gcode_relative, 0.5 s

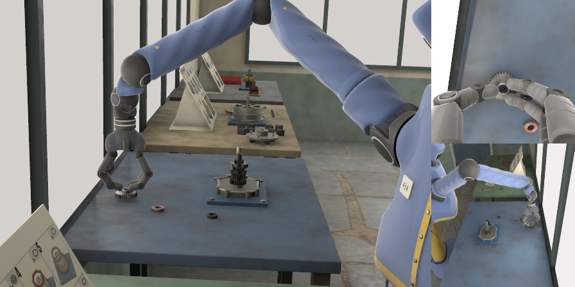R 744 -559 28, -1 1 -100, -100 2 1, 13, tips 0 -20 159, 15 16 160, -15 16 160. Base. Camera 868 1188 567, -21 -95 -22, -98 21 3

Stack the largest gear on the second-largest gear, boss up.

G91 G1 X-14.7 Y-1.2 Z27.0 A0.0 B0.0 C0.0 S0.0
